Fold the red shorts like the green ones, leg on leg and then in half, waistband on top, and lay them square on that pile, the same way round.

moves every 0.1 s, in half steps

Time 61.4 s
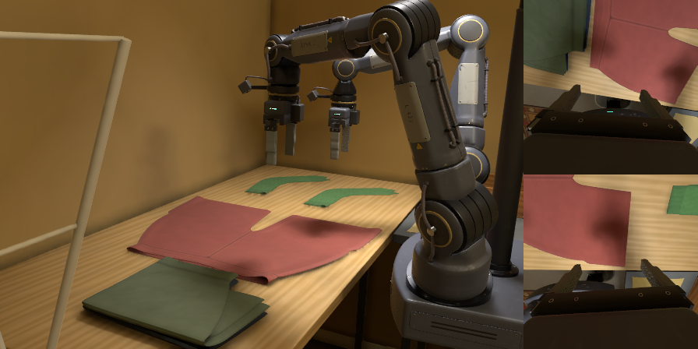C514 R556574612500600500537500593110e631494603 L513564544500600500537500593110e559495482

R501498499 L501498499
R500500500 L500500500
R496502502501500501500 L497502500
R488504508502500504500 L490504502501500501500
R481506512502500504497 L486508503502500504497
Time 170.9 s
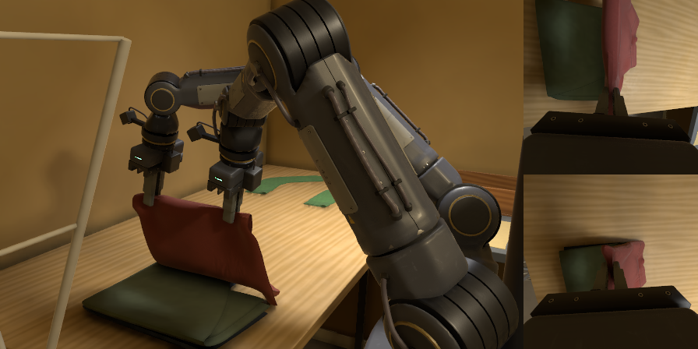C514 R446583515484596522548488587009e533518505 L488584494491594533550476583007e510503402

R486524468510502495500 L486524468504500498500
R486526468510504495500 L486524468504502498500
R486526468510504495500 L486528468504502498500
R486528468510502495500 L486530468504500498500
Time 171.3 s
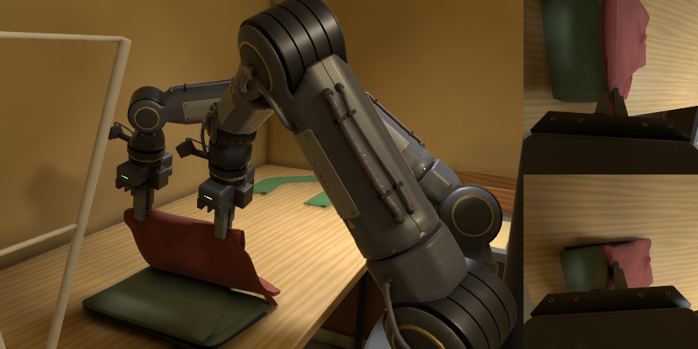C514 R443589509488595529549480585009e527522499 L484589487492593535551473582007e508504397

R487528469510502495500 L486528468504500498500
R486528471508502497500 L487528469504502498500
R486530471508504497500 L489530471506502497500
R489530471508502497500 L489532471
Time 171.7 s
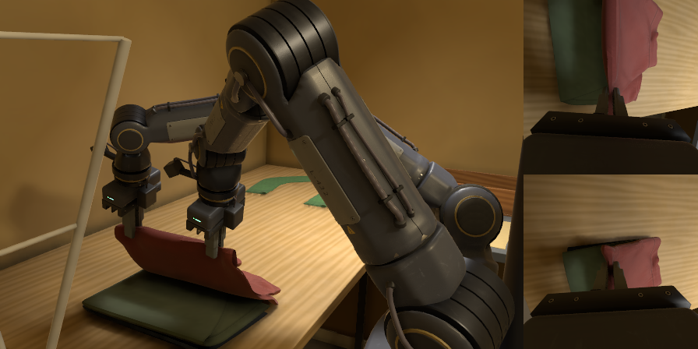C514 R439596502492593535550473583009e521528492 L481596481494592539551469581007e505505392

R489530474508502497500 L487530472503500497500
R489532474507502498500 L489532474
R489532474504502498500 L490530475503500500500
R490530475504500498500 L490530475
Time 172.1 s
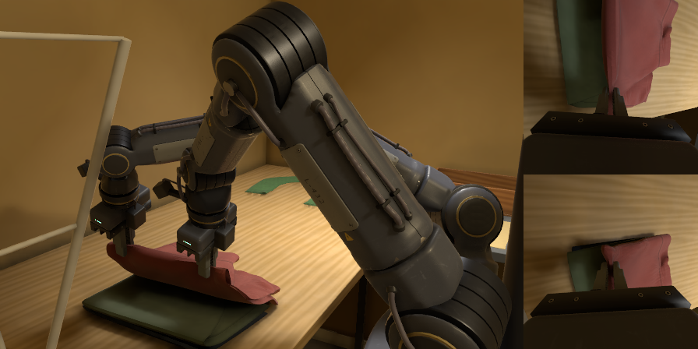C514 R437603497495592540550468580009e516534486 L478603476495591540550467580007e503506390

R489528476 L490530475
R490528478 L490530478
R491528481 L491528481
R491528481 L492528479
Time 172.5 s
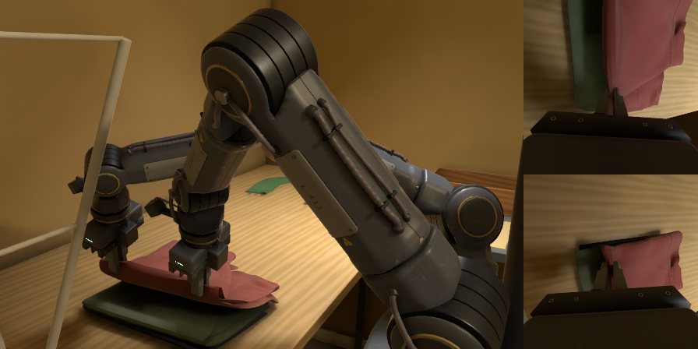C514 R434609492495591541550467580009e513541481 L476610471495591541550467580007e500508388

R492526482 L492526482
R494524483 L494524483
R494524483 L494524483
R495520485 L495520485
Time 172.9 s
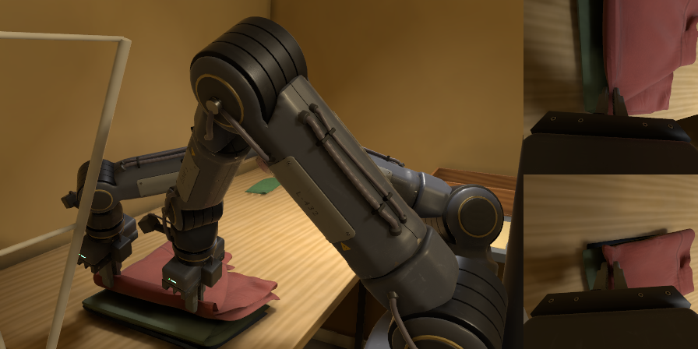C514 R432615489495591541550467580009e511546479 L474615467495591541550467580007e498510387

R497518486 L497518486
R497514489 L497516489
R498514490 L497514489
L498508493
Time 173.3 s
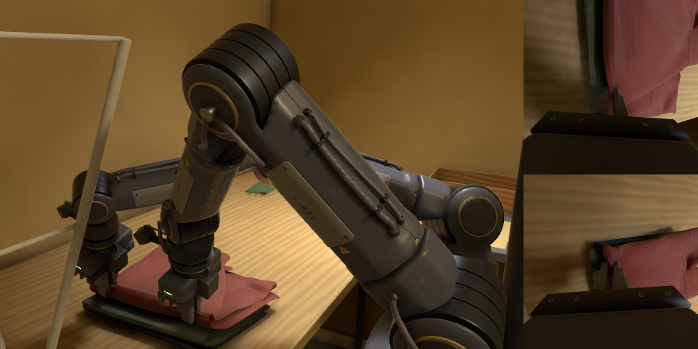C514 R431618486495591541550467580010e510550477 L473619465495591541550467580008e496512387

hold
R501504499
hold
hold
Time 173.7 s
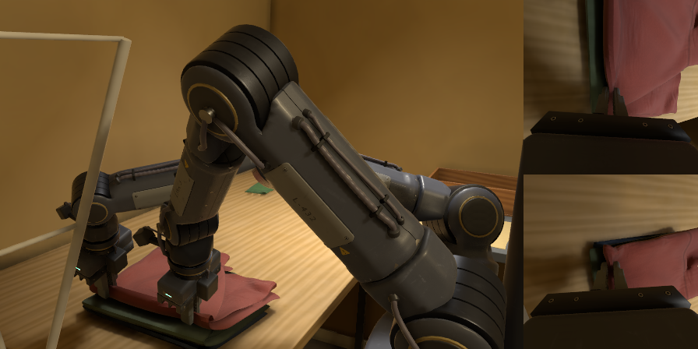C514 R431618486495591542550466580010e510550476 L473619465495591541550466580008e496512386

R501502496
R500500494 L500500494
R498498493 L497498492
R498498490 L497498489
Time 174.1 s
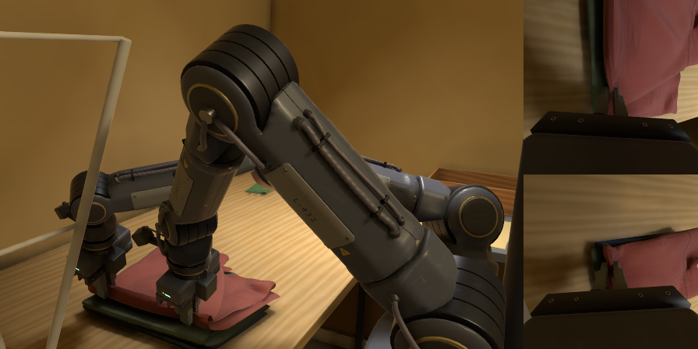C514 R431618485495591541550466580010e510551476 L472618464495591541550466580008e496512386

R498496490 L497496489
R498494490 L498496490
R500494494 L498496493
R500496497 L500496494
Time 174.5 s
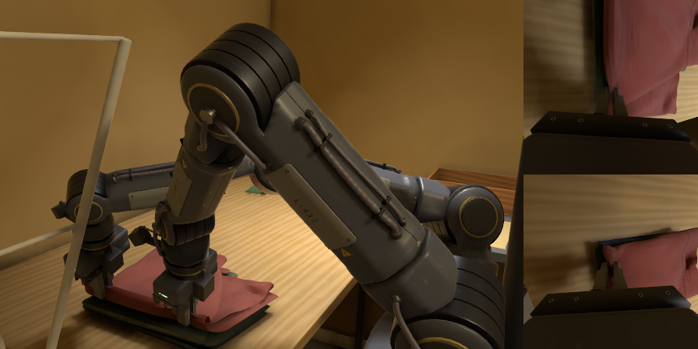C514 R430617484495591541550467580009e509552474 L471618462495591541550467580008e496512384

R501496499
R501498499500502500500
hold
hold
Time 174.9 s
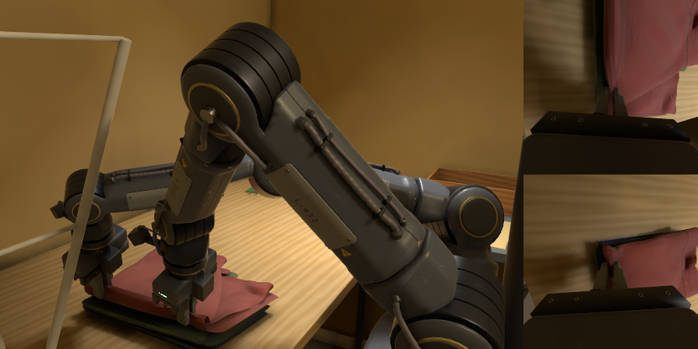C514 R430617484496591541550466580009e509554474 L471618462495591541550467580007e496512384

R503498500499500501521 L503498500500500500523
R501498499500500500537 L501498499500500500539
R500496497 L500498497
R500496494500500500540 L500496494500502500538
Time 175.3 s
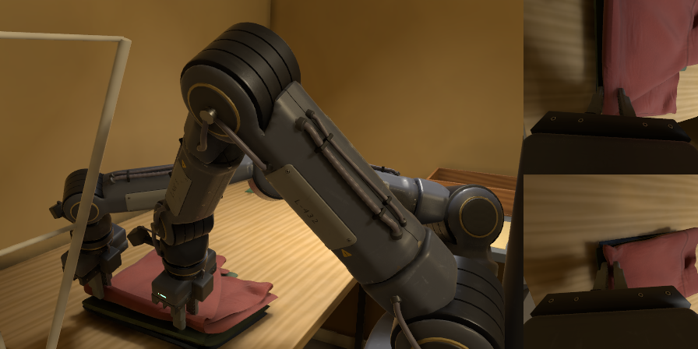C514 R429617483496591541550466579009e509555473 L471618462495591541550467580026e496512384

R500492492 L500494494
R500492492 L498492493500500500500
R498490493 L497490492
R500490494 L495488493
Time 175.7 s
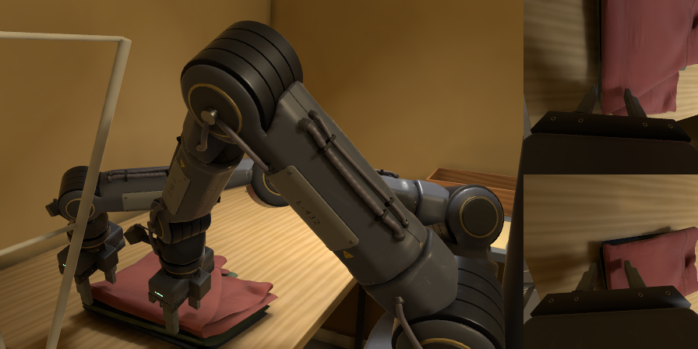C514 R428615481496591541550466580049e508557471 L470616460496591541551467580050e496512382

R500486494499498501500 L497486494499500501500
R503480497497498503500 L501480496497498503500
R504472498494498503500 L504472498494498503500
R506464500490498505500 L506466500492498503500
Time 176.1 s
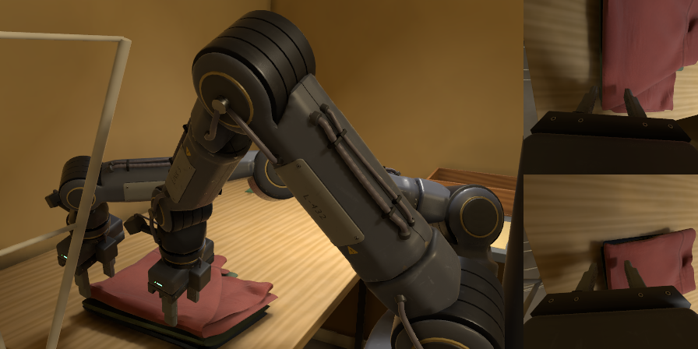C514 R428611480494592538550470581049e509554471 L470612459494592538550470581050e499509381

R509456502489498506500 L506458503490498505500e524480506
R510450507489498506500 L507450504489496506500e527478506
R512442508489496506500 L510442507488496508500e532476510
R513440509486496506500 L512440511486496506500e532478513
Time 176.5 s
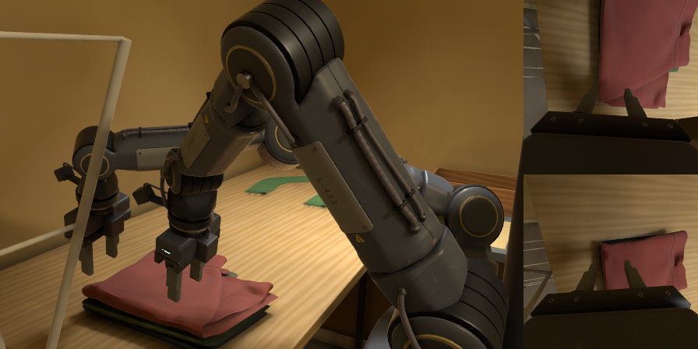C514 R430600481489595531549479584049e513541478 L471601460489595530549479584050e506504382

R515438513486496506500 L513438515486498506500
R515440513487498505500 L513440515489498506500
R515442516490498505500 L515444513489496506500
R515448513492498506500 L515448513490496505500
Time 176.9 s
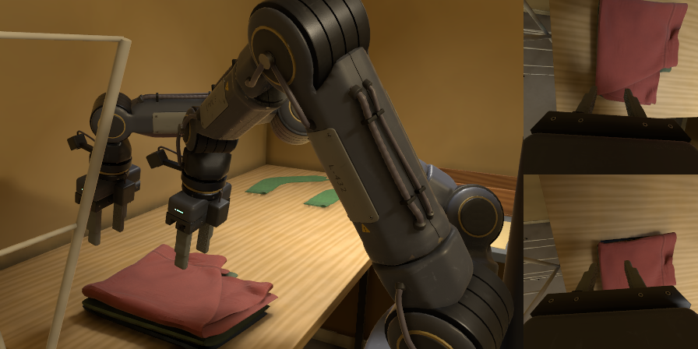C514 R432589484485596523548487587049e518531484 L473590462485596523548487587050e512500384

R513454515493498505500 L513454515493498505500
R512464511494498503500e512486522 L510464512496500502500
R508474510496498502500e508494521 L508474510496500502500
R507482507496500502500e506494514 L506482508496498502500
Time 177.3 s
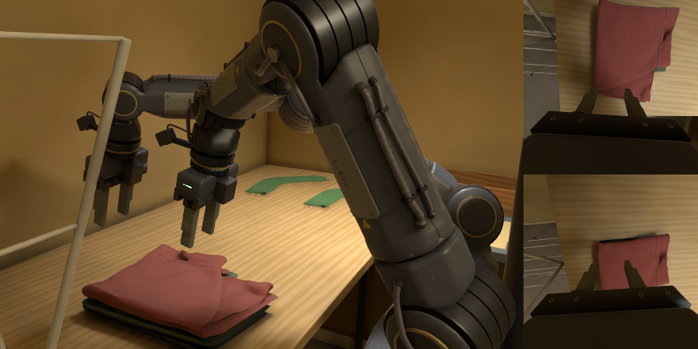C514 R434581487482597518547492588049e522526489 L476582465482597518547492588050e514499386

R504490504
R504496501
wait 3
L503498500
hold
R504498501 L504498501
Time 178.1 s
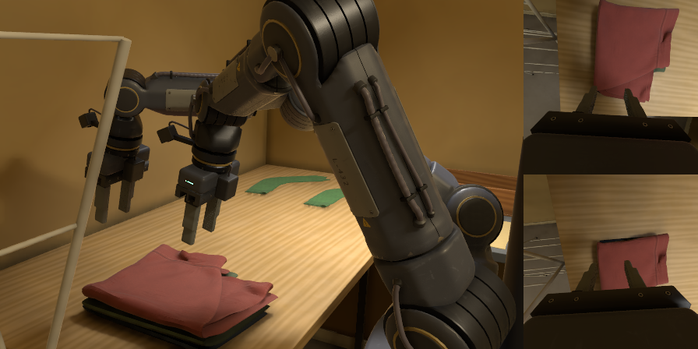C514 R434580487482597518548493588049e522525490 L476581466482597517547493588050e514499387

hold
hold
hold
hold
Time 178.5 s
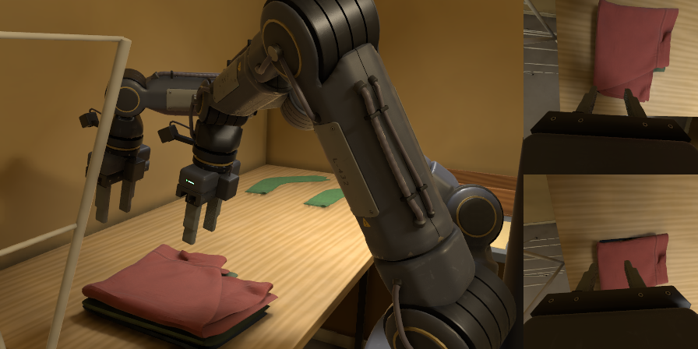C514 R435580487482597518548493588049e523525490 L476581466482597517547493588050e514499387

hold
hold
hold
hold
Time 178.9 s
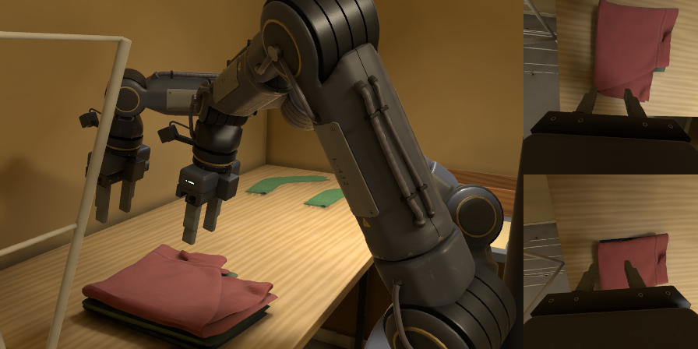C514 R435580487482597518548493588049e523525490 L476581466482597517547493588050e514499387

hold
hold
hold
hold
